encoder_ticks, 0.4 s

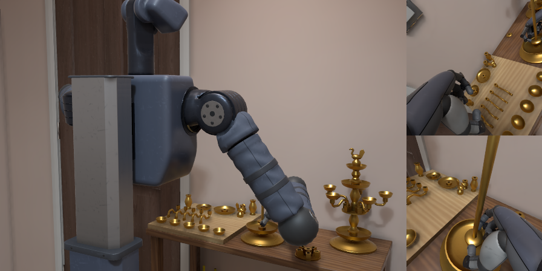R joints 1 36 -12 105 60 -55 11, 474 -200 58, -9 50 -86, 98 20 1, 18, tips 17 24 107, 17 68 108, 6 45 63, -10 43 56, -22 42 51. L joints 98 53 -105 129 -123 57 -123, 461 120 244, 0 0 -100, -86 50 0, 19, tips 17 -23 106, 17 -70 107, 6 -43 74, -10 -40 66, -21 -39 60. Torso joints 726. Base. Camera -876 -654 529, 89 45 -12, 45 -89 0
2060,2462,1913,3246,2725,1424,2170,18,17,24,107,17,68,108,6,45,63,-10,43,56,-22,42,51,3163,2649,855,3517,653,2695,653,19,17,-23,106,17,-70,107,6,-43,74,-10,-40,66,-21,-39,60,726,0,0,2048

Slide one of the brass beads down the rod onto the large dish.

2056,2455,1906,3226,2724,1441,2152,3,17,26,106,18,63,106,6,45,62,-11,42,56,-21,41,51,3162,2648,855,3517,653,2695,653,18,17,-23,106,17,-70,108,6,-43,74,-10,-40,66,-21,-39,60,726,0,0,2048
